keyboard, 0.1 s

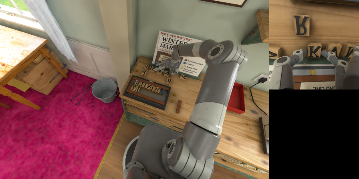R 301 834 659, -2 99 10, -93 -6 37, 48, tips 0 -38 176, 30 124 157, 0 34 177, -30 120 161. Base. Camera 877, 0 87 50, 100 0 0

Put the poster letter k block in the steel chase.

> d2 r1 s1 z3
